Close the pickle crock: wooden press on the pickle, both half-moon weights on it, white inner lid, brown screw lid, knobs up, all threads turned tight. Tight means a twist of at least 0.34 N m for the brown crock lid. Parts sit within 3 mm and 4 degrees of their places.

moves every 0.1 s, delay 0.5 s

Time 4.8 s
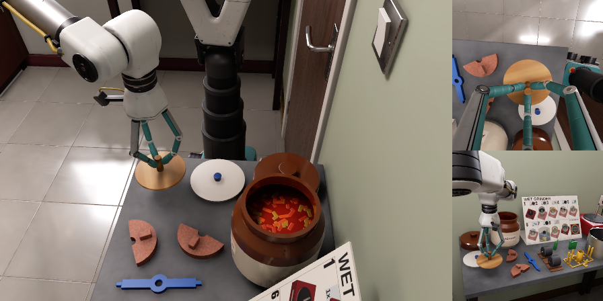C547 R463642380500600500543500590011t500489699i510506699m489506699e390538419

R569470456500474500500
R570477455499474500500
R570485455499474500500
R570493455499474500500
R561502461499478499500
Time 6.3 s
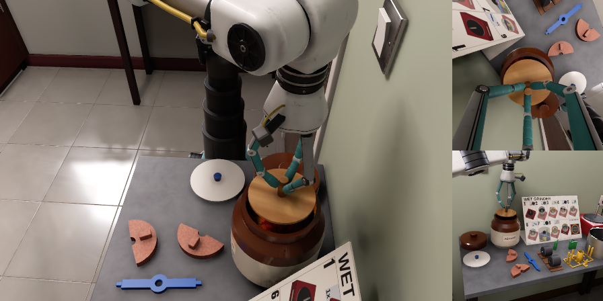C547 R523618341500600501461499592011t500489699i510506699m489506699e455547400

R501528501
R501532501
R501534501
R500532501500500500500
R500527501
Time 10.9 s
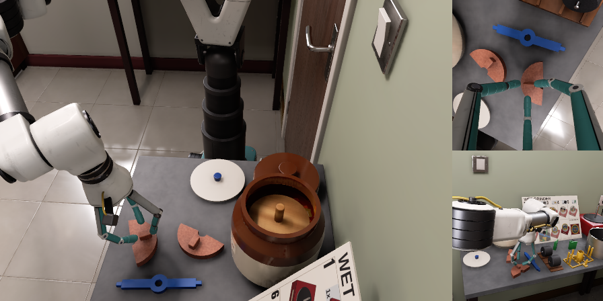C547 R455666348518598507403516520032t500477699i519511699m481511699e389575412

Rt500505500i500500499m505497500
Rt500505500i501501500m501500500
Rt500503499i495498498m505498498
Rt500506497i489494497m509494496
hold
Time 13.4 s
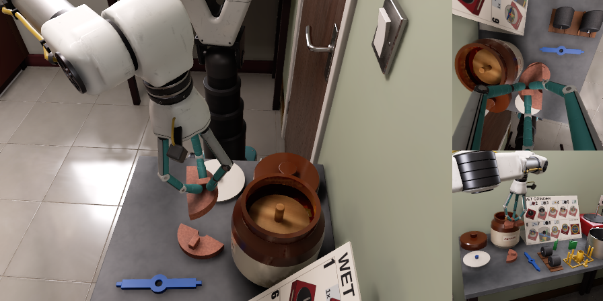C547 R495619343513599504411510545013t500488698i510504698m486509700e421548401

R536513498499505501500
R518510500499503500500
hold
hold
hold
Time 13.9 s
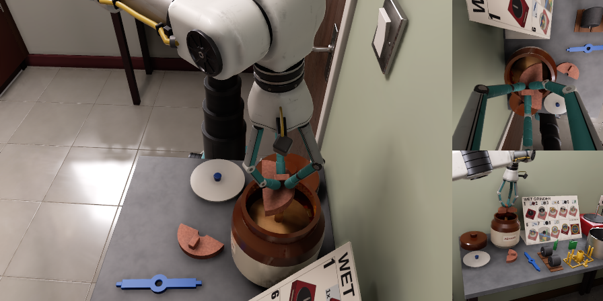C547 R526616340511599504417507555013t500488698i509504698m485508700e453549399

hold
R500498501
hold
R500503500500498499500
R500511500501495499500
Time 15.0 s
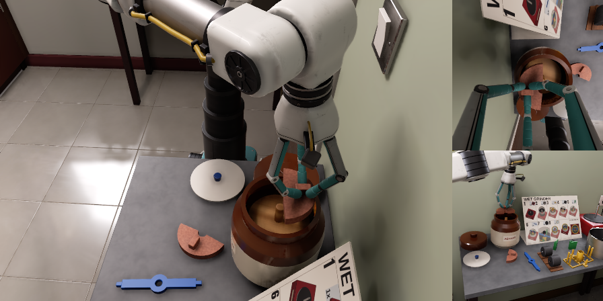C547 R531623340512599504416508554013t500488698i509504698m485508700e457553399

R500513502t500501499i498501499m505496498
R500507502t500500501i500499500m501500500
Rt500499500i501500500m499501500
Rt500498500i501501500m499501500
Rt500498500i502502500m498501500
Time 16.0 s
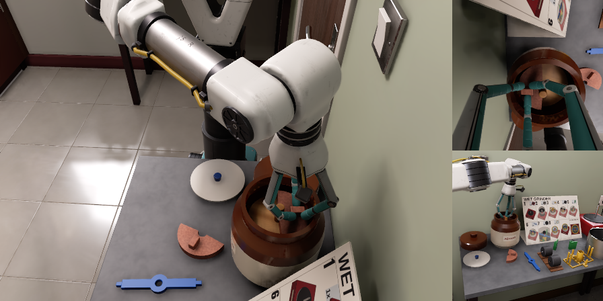C547 R530635340512599504416508553017t500486699i511504698m483510701e455561397

R497470502500501501500t500496501i504503501m499500499
R482458504499509502500t500493501i506504501m495503500
R462455507498518504500t500494500e464460505
R440467510497526506500t500496500m497502500e442461507
R425484511496531507500e433465510
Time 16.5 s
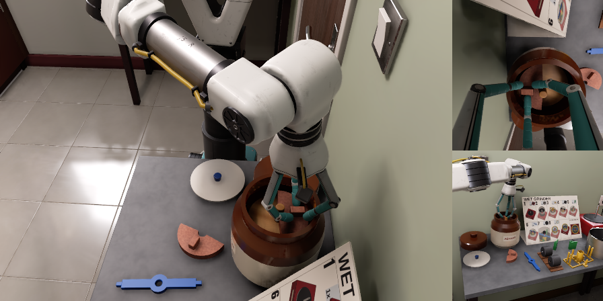C547 R530635340512599504416508553024t500482699i515508699m483510700e456560397

R421508513495533507500i501501500
R423526512494533506500
R433546511494533505500
R444560510494533505500
R459572508493533504500
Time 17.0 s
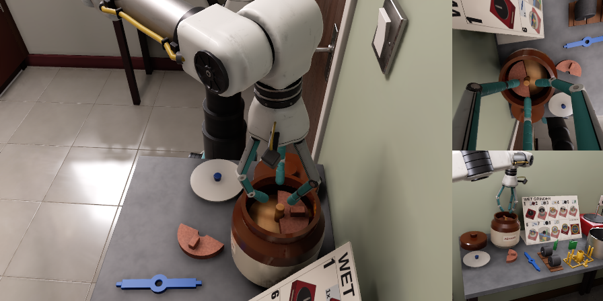C547 R514621341507600499430506572037t500475700i521512700m478513700e440547399

R473576506492531504500
R485569505493526503500
R493555503495519502500
R498534502497511501500
hold
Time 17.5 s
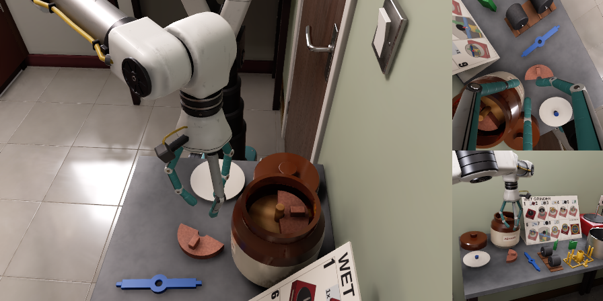C547 R485642344496599488473511596038t500475700i522513700m478513700e419545403

hold
hold
hold
R501508501t500501500i498499500m501499500
R501517501i499499500
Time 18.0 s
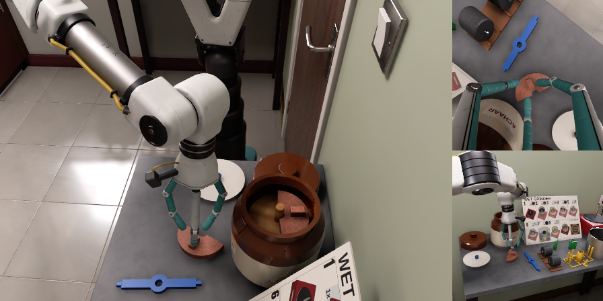C547 R482660344491598484494516599038t500475700i522513700m478513700e420552401

R501523501
R501522501t500503500i497498500m503499500
R501516501t500505500i495497500m505498500
R501509501t500505500i495497500m505497500e503506498
Rt500505500i495497500m505497500e503501499
R501501500t500505500i495497500m504497500
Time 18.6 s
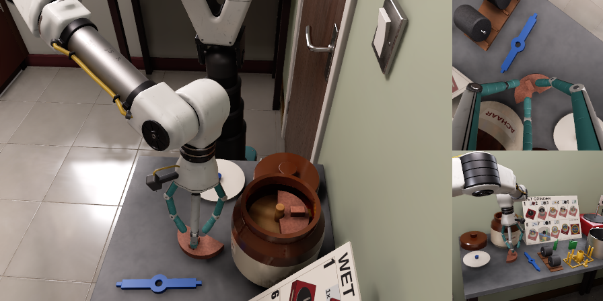C547 R482664344491598484494516599036t500476700i521512700m479512700e421555400

Rt500500499i495497500m504497500
R501500500t500501499i498499499m501499499
Rt500505499i493496497m506497498
Rt500508498i491496496m508496497
hold
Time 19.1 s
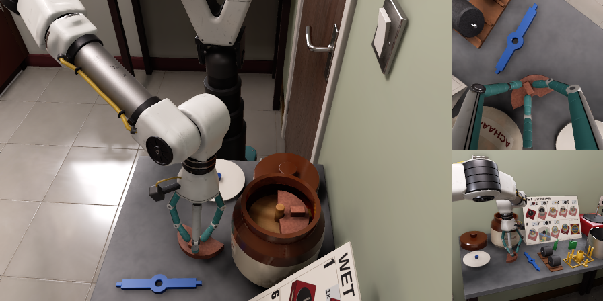C547 R482669344491598483494516599022t500482700i514508700m485509700e422557399

R501499501t500504499
Rm508497497
hold
R501492501m508498498
R501480501
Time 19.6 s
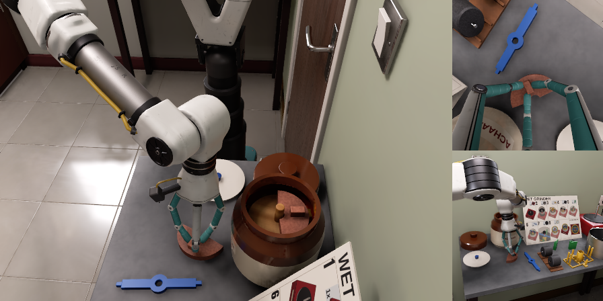C547 R482669344491598483494516599016t500486698i513507699m487507699e422557399

R501461501500506499500m508499498
R501441500501516498500
R503426500502525497500
R505419500503531497500
R510417499503534497500
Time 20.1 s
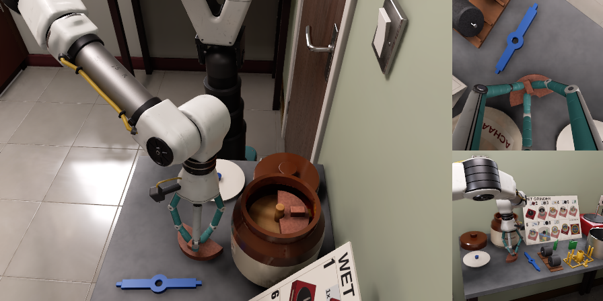C547 R482668344491598484494516599016t500486699i513507699m487506699e422556400

R518417498503535497500i492497497m509499497
R530423497503535498500
R545433495503535499500i491496497
R559450493503534500500t500503499m503498499
R570472492503534500500t500503499i496497499m501496500
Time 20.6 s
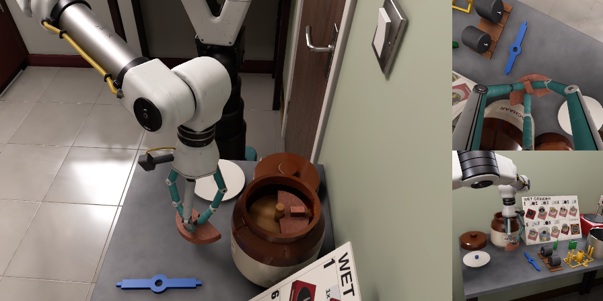C547 R483641344490599489525513596016t500486699i513507699m487507699e421543403

R568492493502529500500t500503500i497498500
R557507494502523500500t500500502i502500503m499499503
R538510496500514500500t500500502i501501503m500500502
R520508499500508500500t500502501i499500502m501499502
Rt500505500i496498500m504498500
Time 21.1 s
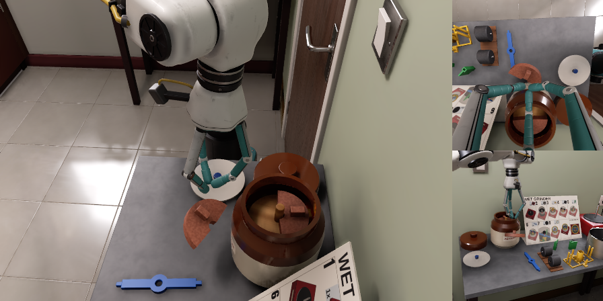C547 R497617342489599497564509576005t500489698i506504697m494506697e442537403

Rt500505500m504498500
Rt500505500
Rt500504498i493496497m507496497
R497499502500499500500t500504498
R488498504498495498500t500496499i500500498m500500498
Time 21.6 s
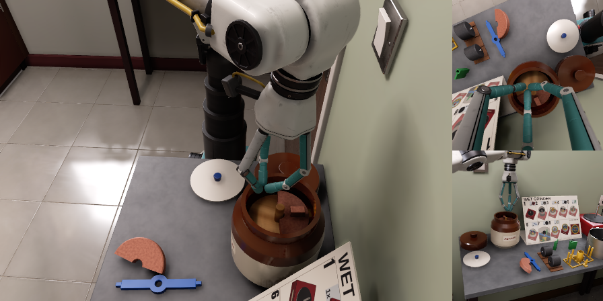C547 R515619341488599503582508557002t500492699i506503700m494503700e459544402

R474498507496490496500t500485500i512507500m488507500
R455499512493483493500t500478500i519511500m481511500
R440502515490477491500i518510500m483510500
R430508517488473490500i510506500
R427515517487471490500
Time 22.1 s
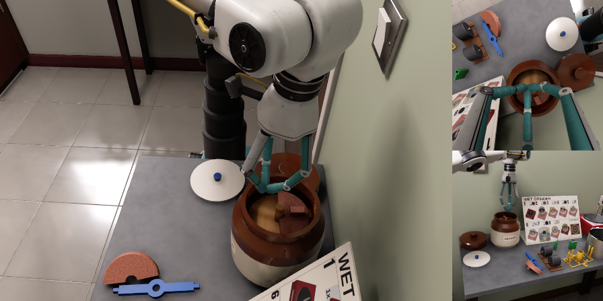C547 R515619341489599503582508557000t500494699i505503700m495503700e457543402

R428524516485470492500m499501500
R432533514485470493500
R437539511484471495500
R444541508484473496500e424534537
R455537506486477497500e442531532
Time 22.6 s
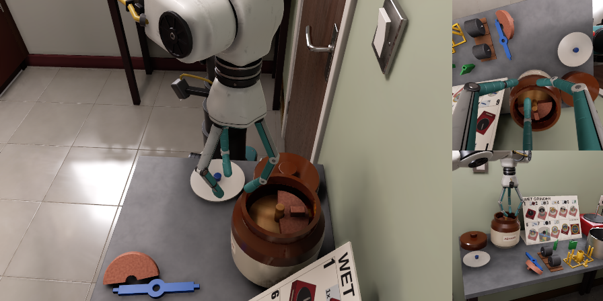C547 R493621344502599487561509578044t500471699i525514699m476514699e420536406

R467529504489483498500
R482517502493490499500
hold
R499502501
hold
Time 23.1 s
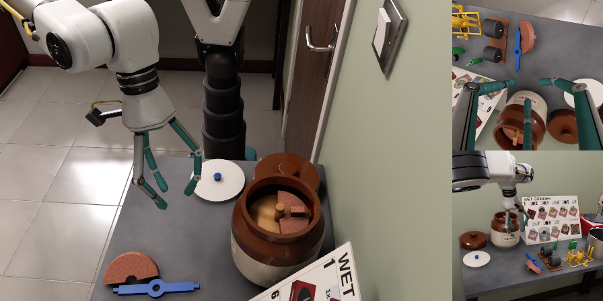C547 R468636346519594470529524593045t500471699i525515699m475514699e385546419

hold
R500500501499500501500
R494508500494497502500t500502500i497498500m502498500
R488518499487493503500t500507498i491495498m508495498
R479531499478489505500t500502500i498498500m502499500
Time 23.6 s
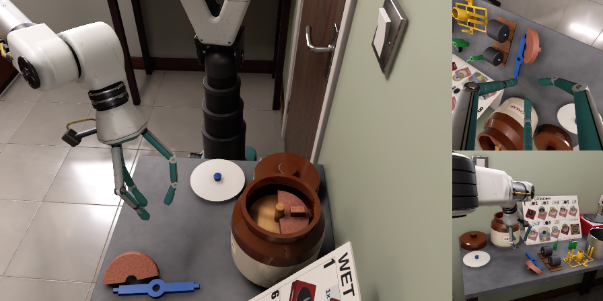C547 R464640346523591466521530593045t500471699i525515699m475514699e379550423

R473541499472487507500t500499501i502501501m499501501
R471547499468485510500i504502501e471539523
R472548499467485511500e469554526
R475542498470487511500e473560526
R480532498475491509500e480553523
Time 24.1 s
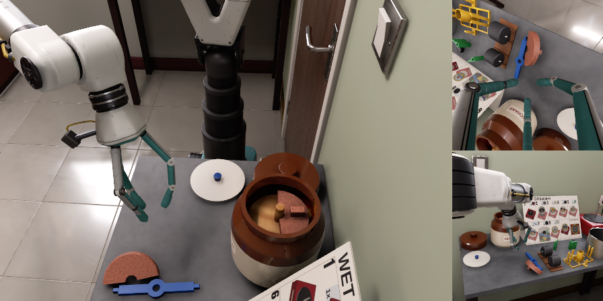C547 R460645345522587457514541590033t500476698i519511698m481511698e376551426

R488519498484495506500e488536516
R495508499491497504500e494518509
R499502499496499502500
hold
hold
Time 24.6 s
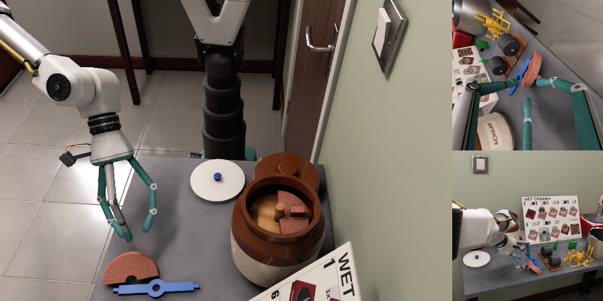C547 R449662342523567429492574567040t500473700i523513699m477513700e365570435

hold
R502502496
R504507491
R506510486
R506512484
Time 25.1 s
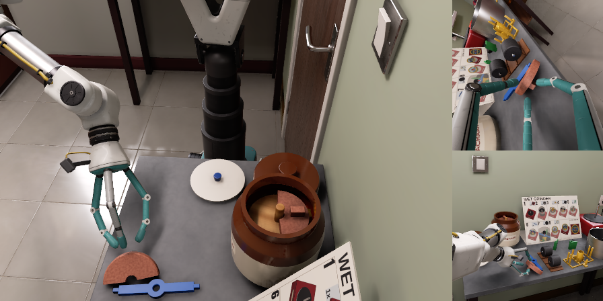C547 R447664341523561425488579561040t500473700i523513699m477513700e364575437

R506512484
R505512486
R505508490
hold
R502500498
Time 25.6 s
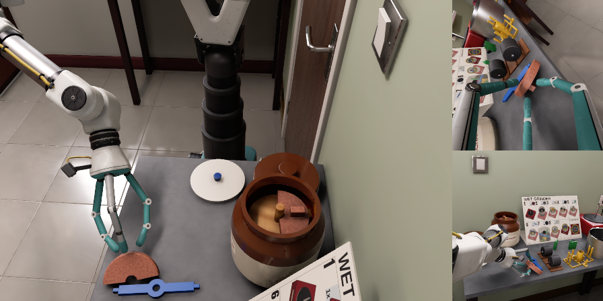C547 R448666338523561425488579561040t500473700i523513699m477513700e366577434

Rt500504500i498499500m503498500
Rt500506500i496498500m505497500
Rt500506500i496498500
Rt500506500i496498500m505497500
Rt500506500i496498500m505497500
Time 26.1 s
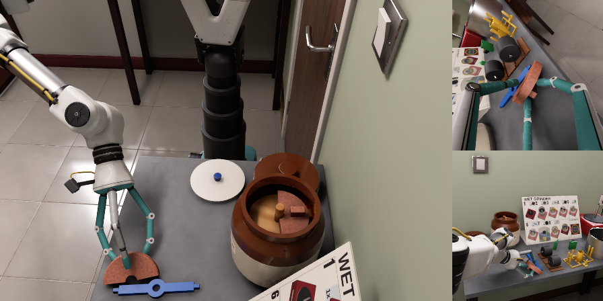C547 R449670334523561425488579561040t500473700i523513699m477513700e369579431

Rt500506500i496498500m505497500
R501499501t500501499i496497500m500500499
Ri496497500m499500499
Ri495496499
Ri495496500
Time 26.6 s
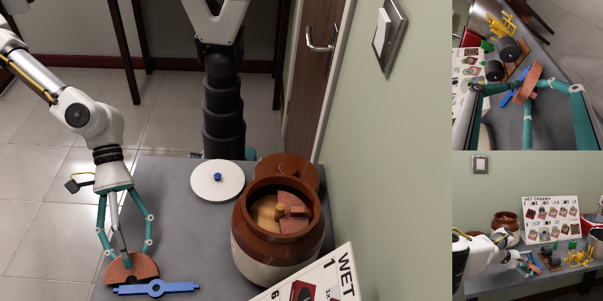C547 R449670333523561425488579561027t500481700i518511699m483510700e369579431

Rt500504499i496497498m503497499
Rt500509497i491493496m510494497
Rt500514495i485490493m516490494
Rt500515495i485489493
Ri486488494m512490495
hold
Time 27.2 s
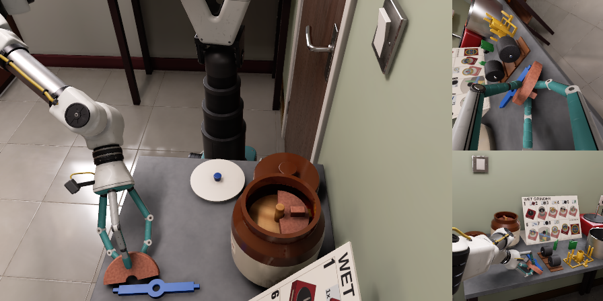C547 R449670334523561425488579561024t500481700i514509700m483510699e369579431

hold
R501493502i488487494m512489495e499493500
R500488504501500499500
R500479505505502496500
R499473506510505491500e497466503
R499470506517508486500e503454499
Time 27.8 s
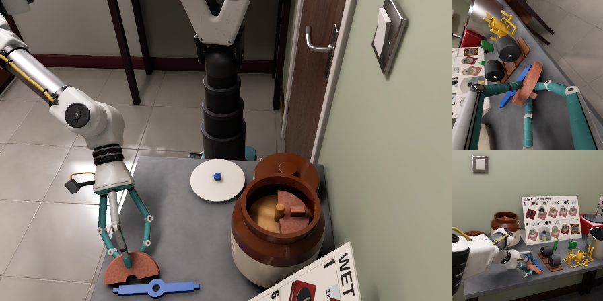C547 R449670334523562425488579561018t500483699i511509699m487509698e369579431

R500472505522512482500e506448497
R500473504526515479500i488486494m511488495e504458500
R503473505529520476500
R507472507532524474500
R514475510533527473500
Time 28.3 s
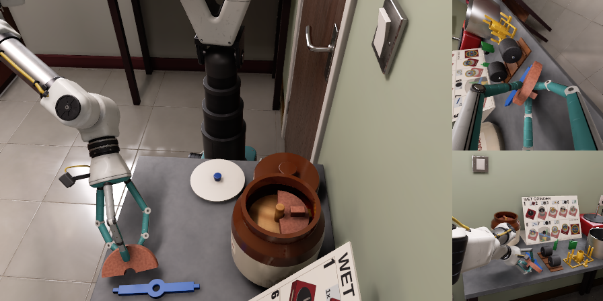C547 R449664336525567430497573568018t500483699i511508699m488509698e368570431

R519480513532529473500
R522487516531530473500i489486494m509488495
R523492517530530474500
R523497516529531473500
R523503516529530472500
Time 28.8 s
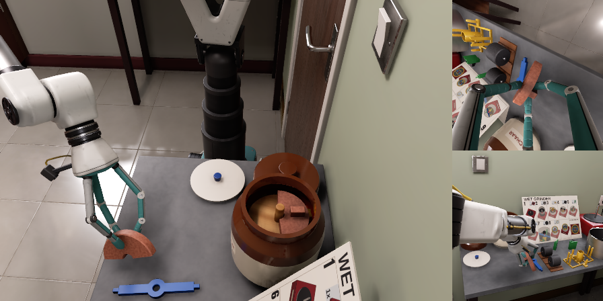C547 R450655339532582452537536586018t500482699i511508699m488508698e370558431

R521508515529530471500
R519514514530529469500
R516518512533527467500
R513522510534525465500i490487495m508489496
R510523508533520467500e499559510
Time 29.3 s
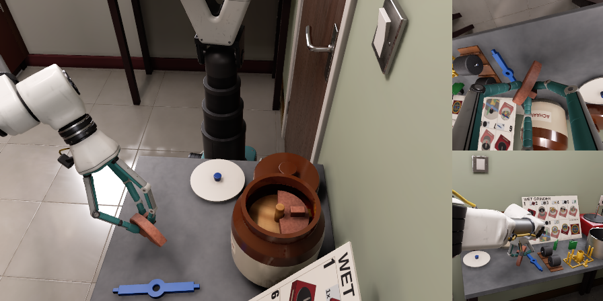C547 R461653347549583474575475561018t500481699i512507699m488507698e369564430

R508521506528516471500e503551507
R506514503519510480500e504535505
R504506502e503520502
Re501509502
Ri491488495m507490496
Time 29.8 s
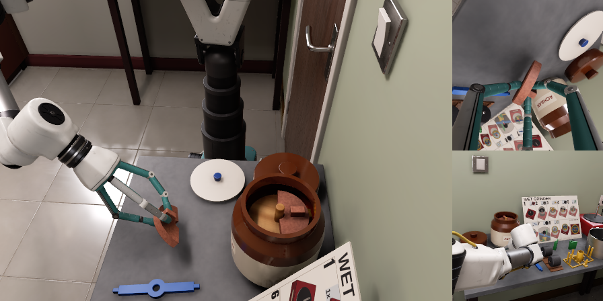C547 R467660352573567486569429516018t500481699i511506699m488507698e367584434

hold
hold
R501506501
R501513501
R501516501
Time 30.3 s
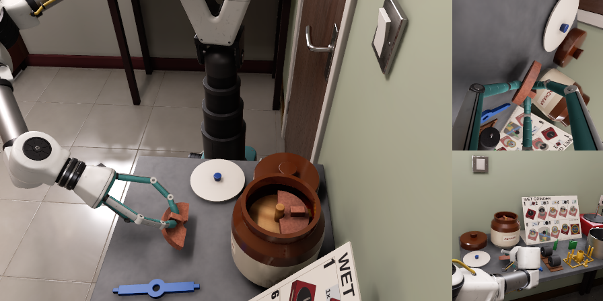C547 R469663353582556490556417497018t500481699i511506698m487506698e368592435

R502514500t500512496i494491497m505492497
R502509501t500504499i498497499m502497499
Rt500499500i501500500m500501500
Ri501501500m499501500
Rt500499500i502501500m498501500
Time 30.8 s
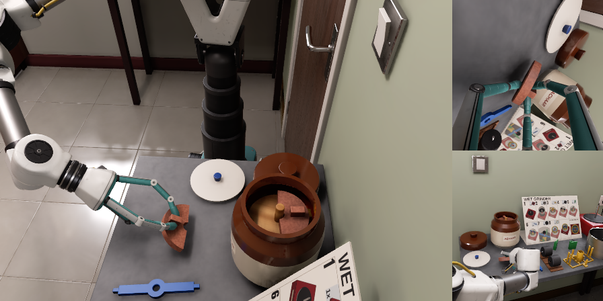C547 R469667353582556490556417497018t500480699i511506698m487506698e368594435

Rt500499500i502501500m497501500
Rt500497500i503502500m497502500
Rt500498499
hold
hold
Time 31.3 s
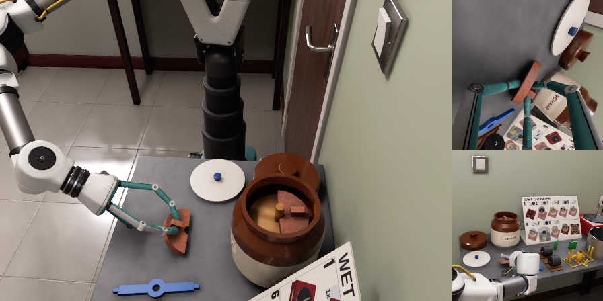C547 R469669353582556490556417497022t500477700i513507699m486507698e369596435

R499498501t500502499
R492495501t500503500
R484491501
R477485502t500503500
R474480502t500503499
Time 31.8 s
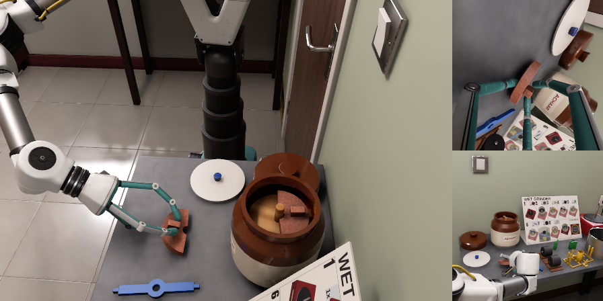C547 R469669353582556490556417497030t500473699i516509699m483509698e369596435

R474476502
R475474503i501500500m499501500
R477475502t500500501i504503501m498502501
R481477502m497502501
R488484502i504503501
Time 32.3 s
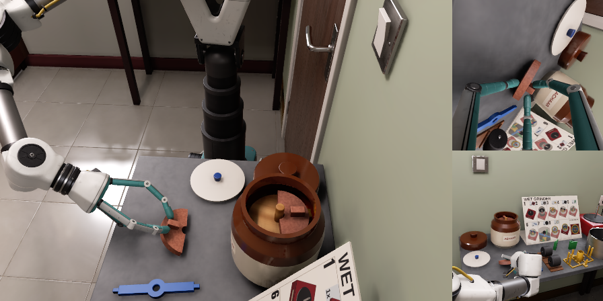C547 R462664353582556490556417497028t500476699i516509699m483509698e366594437

R494490501i502501500
Rm499501500
hold
R501499501
hold
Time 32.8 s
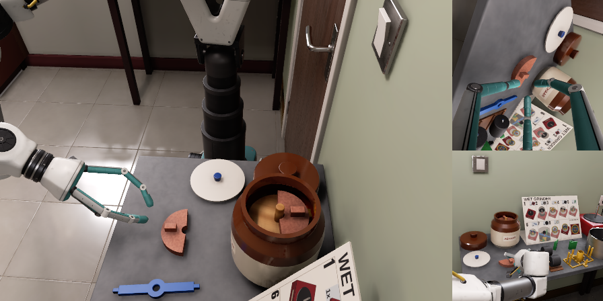C547 R454656354582556490556417497033t500476700i520512700m480511699e362589441

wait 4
R505499501498498507500t500498500i502501500m499501500
R510498501496495515500
R517496499494491527500i501501500
R523495498492487536500
R526495497492483542500
R527497497492481546500e556424441
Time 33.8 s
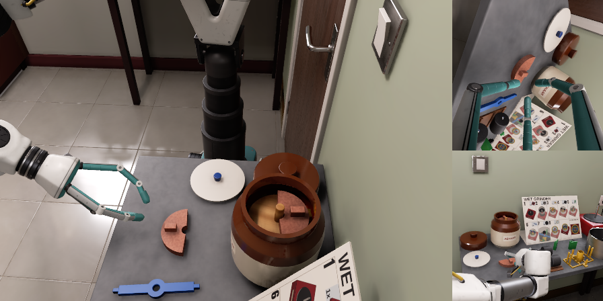C547 R453656354582557490557418497035t500476700i521512699m479512699e362588441

R527498497495479547500e573425438
R526499497497478547500e590431440
R525500496500477546500e598451445
R525502496502478544500e598475452
R523504497503483535500e585492463
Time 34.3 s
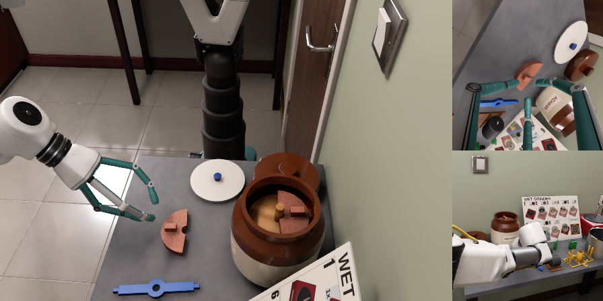C547 R459657354555583494583446515038t500474700i522513700m479513699e373566426

R520505498502488524500
R513504500501494514500
hold
hold
hold
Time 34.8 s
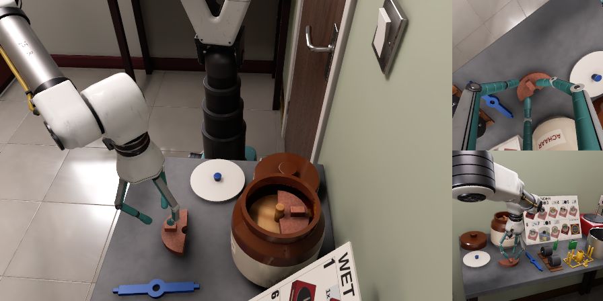C547 R465659353497600500590503544038t500474700i522513700m478513699e410548405

hold
hold
R502508500t500503499i497498499m503498499
R502516500t500507498i492495498m507495498
R502523500501499500500t500502500i498498500m502499500
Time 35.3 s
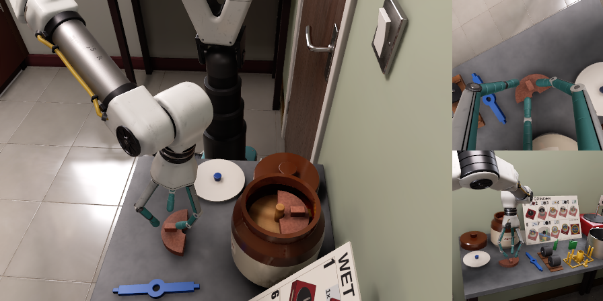C547 R468660352480598500584517551038t500474700i522513700m478513699e420548402

R502522500t500504499i495497499m504498499e496526496
R501516501t500501501i499500501m501500501e495522497
R501510501t500503501i497499501m502499501e495518498
Rt500502501i498499501e498508499
Rt500504500i497498500m503498500
